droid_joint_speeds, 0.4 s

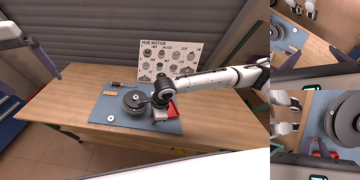R joints 85 41 -102 125 77 -80 1, 338 -139 24, 0 0 -100, 100 -10 0, 33. L joints 116 58 -90 102 109 -108 -109, 420 300 289, 0 0 -100, -40 92 0, 128. Torso joints 384. Base. Head -8 49. Camera 147 -11 509, 65 -9 -75, -14 -99 0

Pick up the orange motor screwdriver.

[0.40, 0.01, 0.28, 0.08, 0.52, -0.27, 0.05, 0.77, 0.01, -0.01, 0.00, -0.01, 0.01, -0.01, 0.00, 0.00, -0.005, 0.000, 0.000, 0.000, 0.00, 0.00]
